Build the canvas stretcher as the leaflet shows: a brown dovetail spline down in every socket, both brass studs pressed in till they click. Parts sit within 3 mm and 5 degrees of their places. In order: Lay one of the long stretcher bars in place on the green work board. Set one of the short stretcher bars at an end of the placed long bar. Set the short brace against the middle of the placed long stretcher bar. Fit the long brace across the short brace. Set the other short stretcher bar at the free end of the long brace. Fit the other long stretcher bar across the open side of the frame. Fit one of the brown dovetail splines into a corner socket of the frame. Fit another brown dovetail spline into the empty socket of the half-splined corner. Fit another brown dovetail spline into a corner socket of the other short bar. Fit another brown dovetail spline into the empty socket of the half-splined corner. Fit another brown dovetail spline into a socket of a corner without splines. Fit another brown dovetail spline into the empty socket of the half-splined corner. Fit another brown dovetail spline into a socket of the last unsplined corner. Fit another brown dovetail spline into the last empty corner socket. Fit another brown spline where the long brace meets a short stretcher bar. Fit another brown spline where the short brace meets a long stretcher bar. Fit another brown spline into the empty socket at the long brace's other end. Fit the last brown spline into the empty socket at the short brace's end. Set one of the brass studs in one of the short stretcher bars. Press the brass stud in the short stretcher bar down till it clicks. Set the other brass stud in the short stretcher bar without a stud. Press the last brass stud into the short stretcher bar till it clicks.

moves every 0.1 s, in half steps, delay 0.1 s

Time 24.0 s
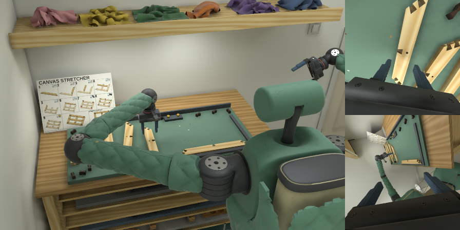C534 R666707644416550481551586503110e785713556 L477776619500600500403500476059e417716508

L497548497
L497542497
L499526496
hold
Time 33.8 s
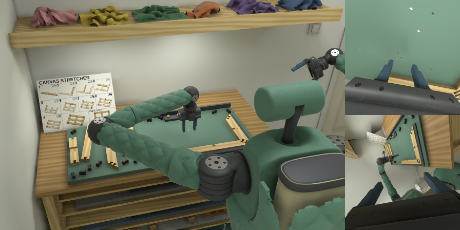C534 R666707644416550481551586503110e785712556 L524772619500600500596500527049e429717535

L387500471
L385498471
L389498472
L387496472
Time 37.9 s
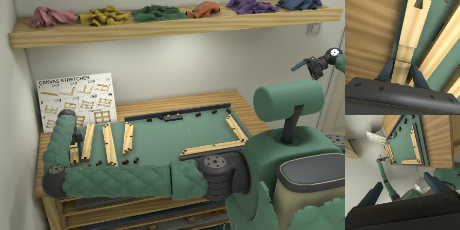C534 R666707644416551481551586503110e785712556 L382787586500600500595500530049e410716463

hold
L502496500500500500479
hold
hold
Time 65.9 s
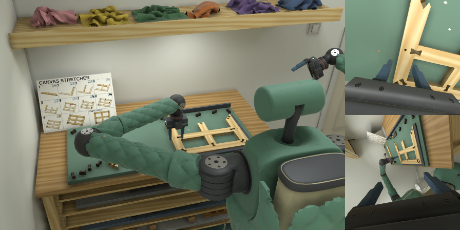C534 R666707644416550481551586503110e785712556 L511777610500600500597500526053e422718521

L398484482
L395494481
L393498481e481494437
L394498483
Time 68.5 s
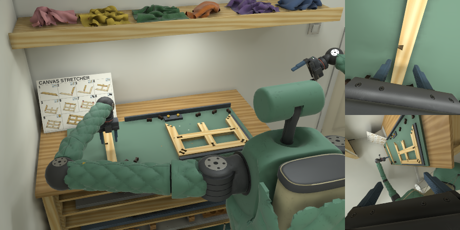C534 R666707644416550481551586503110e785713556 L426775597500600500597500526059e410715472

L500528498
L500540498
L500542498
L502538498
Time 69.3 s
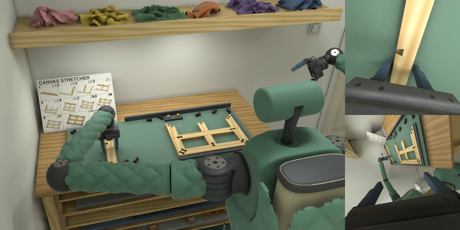C534 R666707644416550481551586503110e785713556 L426788598500600500597500526059e410718473

L502498498500500500474
hold
hold
hold
L500492498
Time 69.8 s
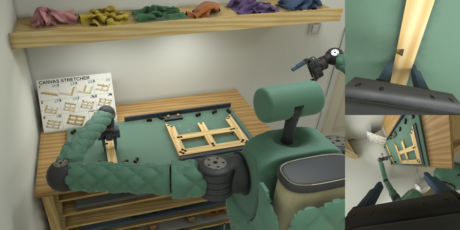C534 R666707644416550481551586503110e785713556 L426788598500600500597500526044e410718473

L500466498
L506440501e500484508
L535430517502492500500
L567438532500484500500
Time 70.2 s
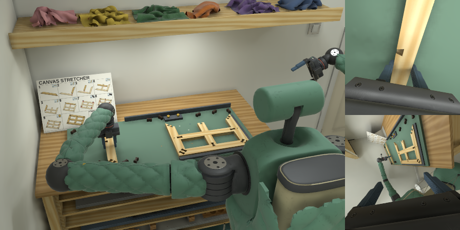C534 R666707644416550481551586503110e785712556 L427780598500600500596500527044e410716474

L591462547500476500500
L598482553500468500500
L605494554500462500500e512498590
Re496502509 L602496551500462500500
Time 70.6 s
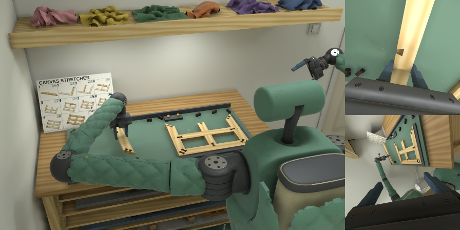C534 R666707644416550481551586503110e785713556 L446774608500600499589500545044e412716489

Re496500509 L604494552502462500500e521504594
L604494552502460500500e523510593
L604500550502460500500
L602496553500462500500
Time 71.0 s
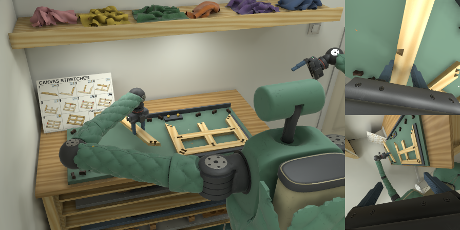C534 R666707644416550481551586503110e785712556 L465774618500600500575500566044e415716502

L602498553500462500500
L600498551502462500500e541504597
L602496551502460500500e545504596
L600494551502462500500e551506599
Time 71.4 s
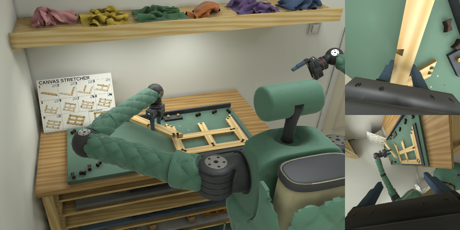C534 R666707644416550481551586503110e785712556 L490774631500600500550500587044e424717526

L600498551502462500500e555504598
Re495504513 L600498553502462500500
L600496551500462500500
L602492551502462500500
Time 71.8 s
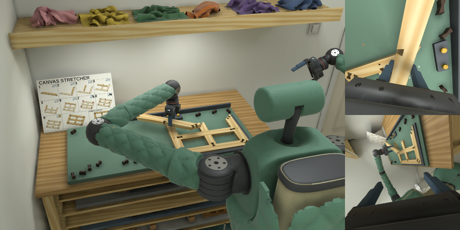C534 R666707644416550481551586503110e785712556 L511774643500600500523500597044e435716545

L602498551502460500500
L602496553502460500500
L600498551500462500500
L598500551500464500500e587508583
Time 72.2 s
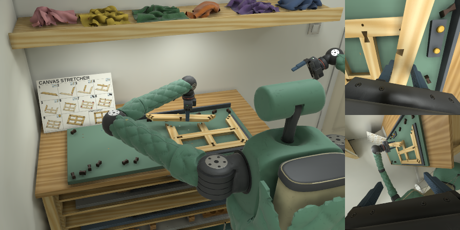C534 R666707644416550481551586503110e785712556 L531774653500600500497500600044e446718558

L596508550502470500500e585506575
L588516545502480500500e583514567
L560530529502490500500e562520547
L530534514e539522528
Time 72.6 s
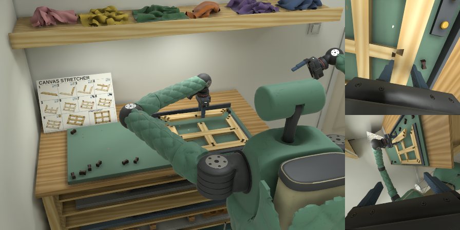C534 R666707644416550481551586503110e785712556 L553777665500600500475500597044e465720574

L509522502500498500500e522522514
L500506498e514512509
hold
hold
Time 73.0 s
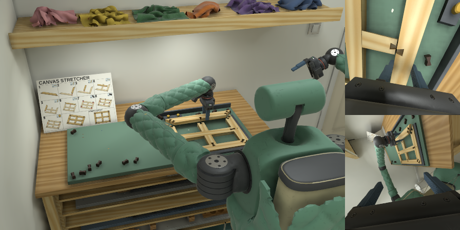C534 R666707644416550481551586503110e785712556 L555782666500600500474500596044e466722575

hold
hold
hold
L495494497
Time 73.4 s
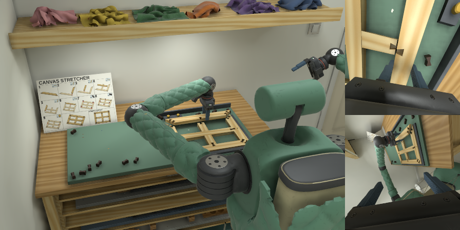C534 R666707644416550481551586503110e785712556 L555782666500600500474500597044e466722575

hold
hold
hold
L500500498500500502500
L500504498
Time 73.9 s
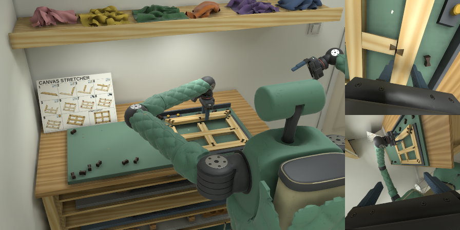C534 R666707644416550481551586503110e785712556 L555781666500600500474500597044e466722575

L500512498
L497518497
L499520496502502500500
L499516496
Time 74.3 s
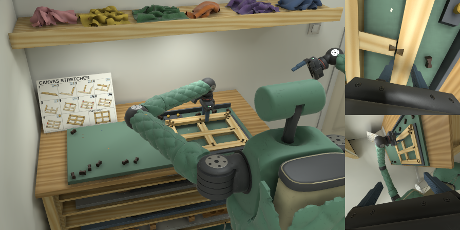C534 R666707644416550481551586503110e785713556 L555784666499600500474500597044e466723575

L499510494500500500500
L499506494
L501502494
L501498494
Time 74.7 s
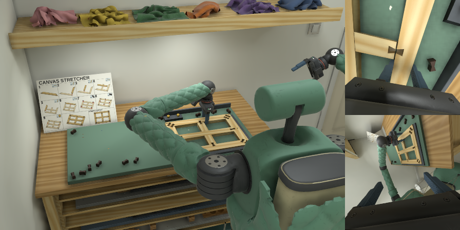C534 R666707644416550481551586503110e785712556 L555788665500600500474500597044e466725575

hold
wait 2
L500498498500500500510
L500498498500500500509
hold
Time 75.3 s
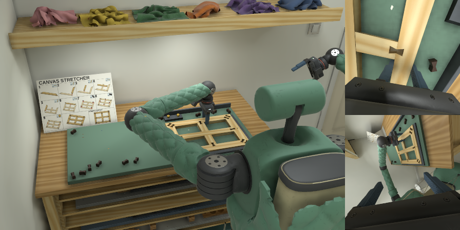C534 R666707644416550481551586503110e785713556 L555788665500600500474500597044e466726575

hold
L498482498
L497454497
L485432487500504500491e493468497
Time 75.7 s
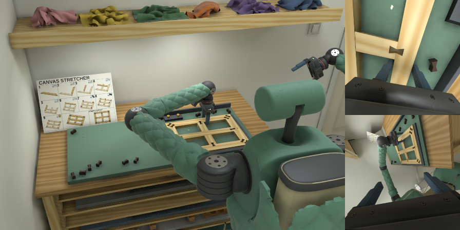C534 R666707644416550481551586503110e785713556 L555787665500600500474500597053e466725575

L465426471500508500500
L438442455500514500500
L419466441500522500500
L409486433500530500500e430500436
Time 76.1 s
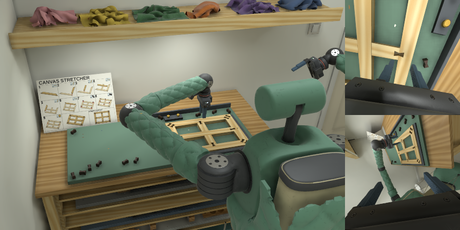C534 R666707644416550481551586503110e785712556 L549774660500600500480500598044e459718570

L406494431500532500500e431500432
L406498431500534500500e432496427
L408498431498534500500
L408496431498534500500
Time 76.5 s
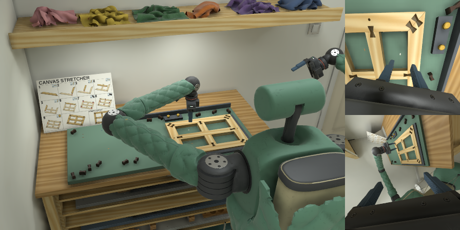C534 R666707644416550481551586503110e785712556 L529773646500600501502499600044e442717554

L409498433500534500500
L409498433500532500500
L409498433498532500500e453500418
L409498433498534500500e457496418
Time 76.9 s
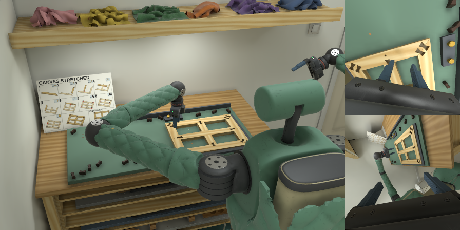C534 R666707644416550481551586503110e785712556 L510772632500600501527499596044e429718534

L407498433500534500500e457496409
L409498433500534500500e461500408
L409496433498532500500e465496410
Re494504512 L409500433498532500500e469500409
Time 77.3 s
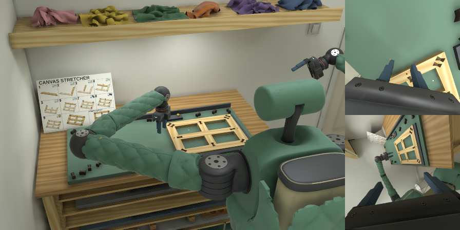C534 R666707644416550481551586503110e785713556 L488772616500600501553499585044e417716508

L406498431500534500500e475500407
L407496433500534500500e480498410
L406500431498534500500e481498408
L411498432498532500500e486496411
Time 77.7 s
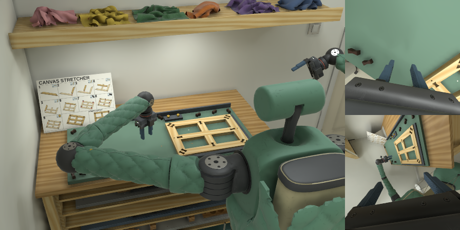C534 R666707644416550481551586503110e785712556 L469772602500600501572500569044e411715486

L411498432500532500500
L409496435500534500500
L409498433500534500500
L407498433498534500500
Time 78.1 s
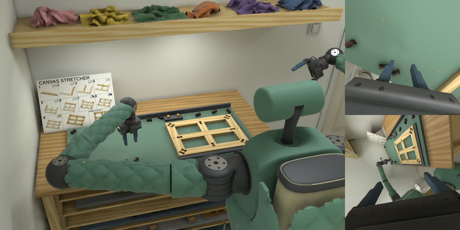C534 R666707644416550481551586503110e785713556 L452772590500600501585500553044e410715470

L409498433498534500500
L409498433500534500500
L409498433500532502500
L409498433500532502500
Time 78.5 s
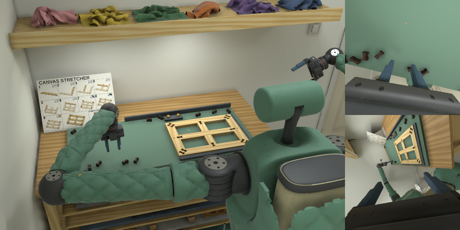C534 R666707644416550481551586503110e785713556 L433772576501600500595499530044e411714451

L409498433500532500500
L411498434500526500500
L411500434500520500500
L424506444500512502500
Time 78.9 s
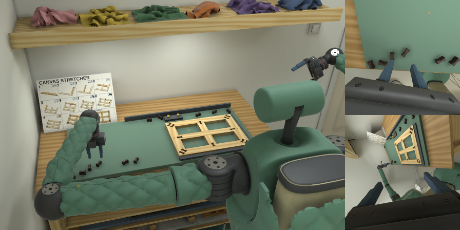C534 R666707644416550481551586503110e785713556 L413772562500600500600500508044e413713435

L443514456498506502500
L467514473
L487506487500500500500
hold
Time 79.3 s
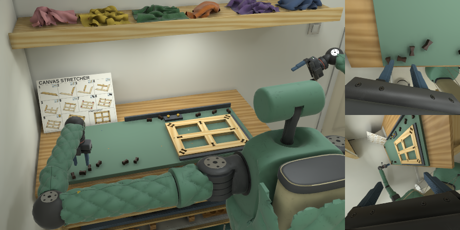C534 R666707644416550481551586503110e785713556 L400775553500600500600500502044e415712428

L502496500
hold
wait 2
L504498501
hold
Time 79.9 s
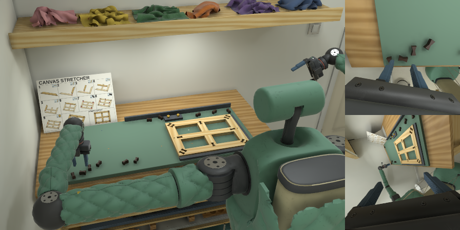C534 R666707644416550481551586503110e784713556 L400775552500600500600500502044e416712427

hold
L502496498
hold
L502500498
L502518498
L502538498500498500500
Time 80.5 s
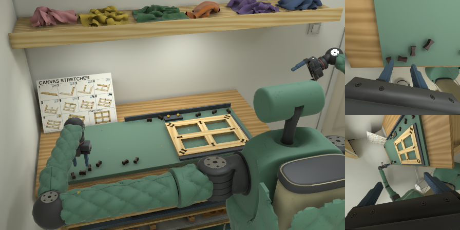C534 R666707644416550481551586503110e785713556 L400777553500600500600500502044e415712427

L502546498
L502542498
L502524498
L502506498
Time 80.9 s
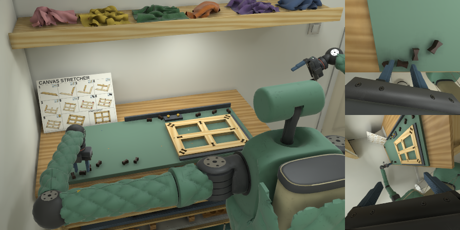C534 R666707644416550481551586503110e785713556 L400786552500600500600500503044e415712428

hold
L502496498500500500474
hold
hold
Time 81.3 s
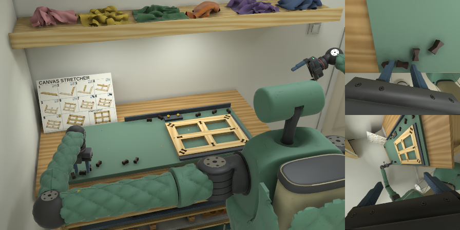C534 R666707644416550481551586503110e785713556 L400786552500600500600500503034e415712428

hold
L502492500
L502470500
L506444501
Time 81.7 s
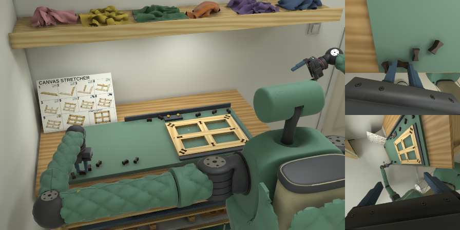C534 R666707644416550481551586503110e785713556 L400785552500600500600500503028e415712428

L535434508500502500500
L566442520500506500500
L591462530500510500500
L602482532500514500500
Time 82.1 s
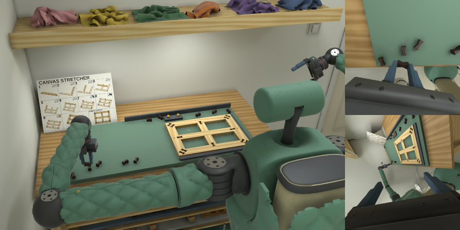C534 R666707644416550481551586503110e785713556 L410773556500600500600500500028e415712429

L604494534500516500500
L606498533500516500500
L604498532500514500500
L606496533500514498500e487506567
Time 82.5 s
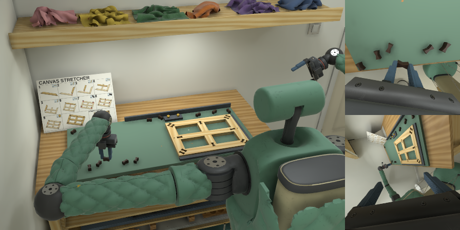C534 R666707644416550481551586503110e785713556 L434772564499600500599501488028e412713439

L604496534500514498500
L606498533500516500500
L604500534500516500500
L604498534500516498500
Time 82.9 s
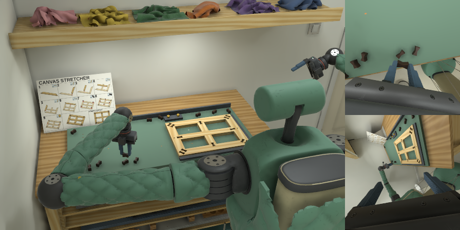C534 R666707644416550481551586503110e785712556 L454772570499600500598501478028e411715450

L604498532502514498500e494492592
L604498532502514500500e500486598
L615494535502516500500e503490612
L613494536500516500500e506498616
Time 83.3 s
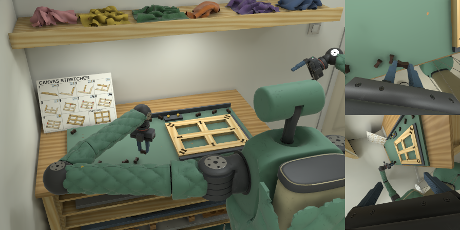C534 R666707644416550481551586503110e785712556 L476772578500600500595500468028e410715467

L602500532500516498500
L602498532500516498500
L604496534500514500500
L604500532500514500500
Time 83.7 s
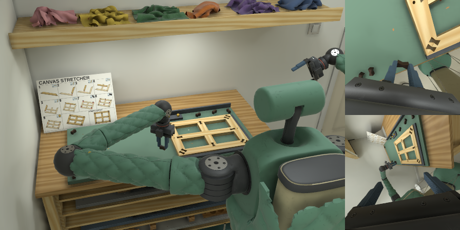C534 R666707644416550481551586503110e785713556 L498772585500600499590500457028e412716490

L599502531502512500500e532506612
L591506529502508498500
L568512521
L544516513500502500500
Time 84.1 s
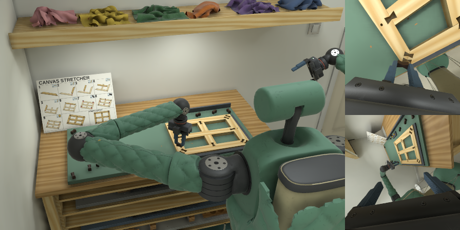C534 R666707644416550481551586503110e785713556 L519774592500600500587500451028e418717512

L519512504
hold
hold
hold
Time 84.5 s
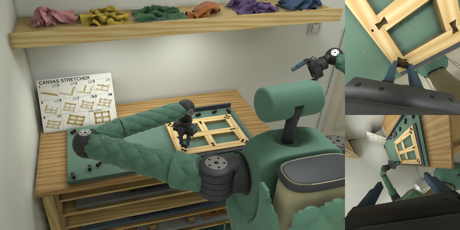C534 R666707644416550481551586503110e785713556 L523776594500600500587500450028e421718519

hold
hold
L497498497
L495500497
hold
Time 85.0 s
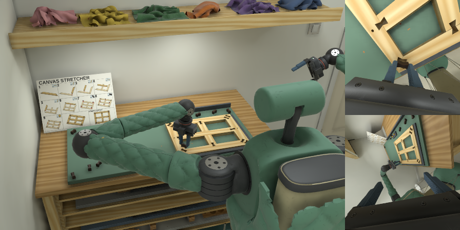C534 R666707644416550481551586503110e785713556 L523776594500600500587500450028e421718519

hold
hold
L499506496
L499516496502500498500
L499520496
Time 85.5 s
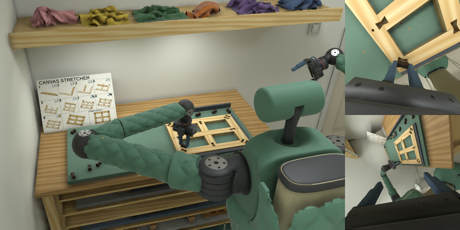C534 R666707644416550481551586503110e785713556 L522777593500600500587500450028e421719519

L498516498
L498514498
L500514498
hold
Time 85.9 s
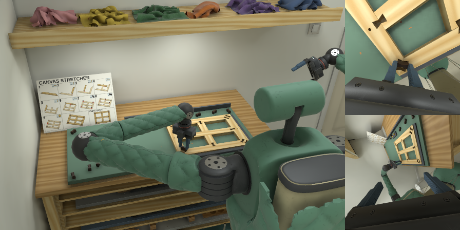C534 R666707644416550481551586503110e785713556 L522781593501600500587500450028e421721518

hold
hold
L500504498
L500510498
